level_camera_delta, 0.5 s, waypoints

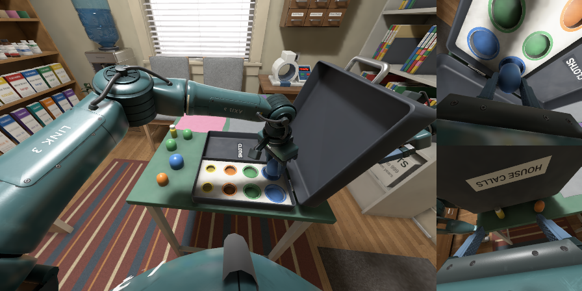R 400 283 328, -77 63 8, 11 0 99, 110. L 185 357 326, 24 97 10, -41 1 91, 44. Base. Head 6 40. Camera 421, 0 65 76, 100 0 0

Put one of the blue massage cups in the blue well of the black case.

R500500500 L498509503500500500499 B500500500
